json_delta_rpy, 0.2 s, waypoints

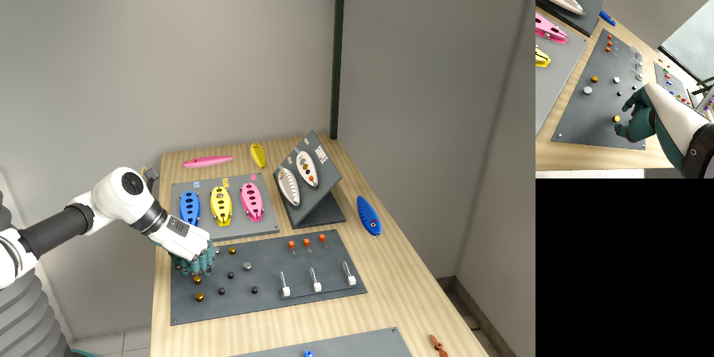R 284 -481 35, 0 0 -100, 49 -87 0, 16, tips 15 25 124, 15 68 125, 6 44 74, -10 41 66, -22 39 60. Base. Camera -148 -978 646, 69 49 -53, 56 -83 -4

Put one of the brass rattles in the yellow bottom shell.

{"arm": {"position": {"x": 0.9, "y": 0.8, "z": -15.2}, "rotation": {"roll": -0.1, "pitch": -0.1, "yaw": 0.1}, "thumb": {"thumb_x": -0.1, "thumb_y": 0.2, "thumb_z": 0.0}, "index": {"index_x": -0.3, "index_y": 0.0, "index_z": 0.0}, "middle": {"middle_x": -0.1, "middle_y": 0.1, "middle_z": 0.2}, "ring": {"ring_x": 0.0, "ring_y": -0.1, "ring_z": -0.5}, "little": {"little_x": 0.2, "little_y": 0.0, "little_z": 0.1}}}
